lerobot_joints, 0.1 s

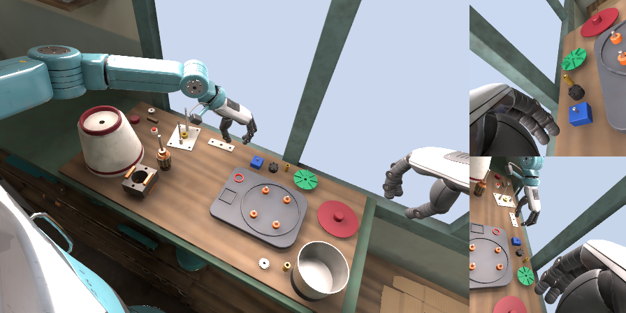R joints 116 64 -98 88 119 -68 -36, 525 -320 295, 0 0 -100, 55 84 0, 23, tips 15 28 124, 24 65 125, 6 66 125. L joints 80 26 -83 71 76 -44 -2, 621 76 83, 3 -3 -100, -69 73 -5, 31, tips 15 -24 124, 24 -69 125, 6 -69 125. Torso joints 295. Base. Camera 165 -236 657, 53 37 -76, 63 -78 7
{"right_j1.pos": 116.5, "right_j2.pos": 64.4, "right_j3.pos": -97.8, "right_j4.pos": 87.9, "right_j5.pos": 118.7, "right_j6.pos": -68.2, "right_j7.pos": -35.7, "right_grip.pos": 24, "right_thumb_x.pos": 14.5, "right_thumb_y.pos": 27.7, "right_thumb_z.pos": 124.1, "right_index_x.pos": 24.3, "right_index_y.pos": 65.2, "right_index_z.pos": 125.2, "right_middle_x.pos": 6.4, "right_middle_y.pos": 65.7, "right_middle_z.pos": 125.1, "left_j1.pos": 79.8, "left_j2.pos": 25.6, "left_j3.pos": -83.0, "left_j4.pos": 71.1, "left_j5.pos": 75.8, "left_j6.pos": -44.3, "left_j7.pos": -1.7, "left_grip.pos": 32, "left_thumb_x.pos": 15.0, "left_thumb_y.pos": -23.6, "left_thumb_z.pos": 124.2, "left_index_x.pos": 24.2, "left_index_y.pos": -69.1, "left_index_z.pos": 125.2, "left_middle_x.pos": 6.3, "left_middle_y.pos": -69.5, "left_middle_z.pos": 124.8, "t1.pos": 295.5, "forward.pos": 0.0, "left.pos": 0.0, "turn_left.pos": 0.0}

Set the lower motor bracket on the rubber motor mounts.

{"right_j1.pos": 116.5, "right_j2.pos": 64.4, "right_j3.pos": -97.9, "right_j4.pos": 87.9, "right_j5.pos": 118.6, "right_j6.pos": -68.3, "right_j7.pos": -35.6, "right_grip.pos": 24, "right_thumb_x.pos": 14.5, "right_thumb_y.pos": 27.8, "right_thumb_z.pos": 124.1, "right_index_x.pos": 24.3, "right_index_y.pos": 65.1, "right_index_z.pos": 125.2, "right_middle_x.pos": 6.5, "right_middle_y.pos": 66.2, "right_middle_z.pos": 125.3, "left_j1.pos": 77.0, "left_j2.pos": 33.7, "left_j3.pos": -78.6, "left_j4.pos": 71.6, "left_j5.pos": 87.7, "left_j6.pos": -46.5, "left_j7.pos": -22.3, "left_grip.pos": 32, "left_thumb_x.pos": 14.7, "left_thumb_y.pos": -23.4, "left_thumb_z.pos": 124.2, "left_index_x.pos": 24.2, "left_index_y.pos": -69.6, "left_index_z.pos": 124.8, "left_middle_x.pos": 6.3, "left_middle_y.pos": -69.5, "left_middle_z.pos": 124.8, "t1.pos": 295.5, "forward.pos": 0.0, "left.pos": 0.0, "turn_left.pos": 0.0}
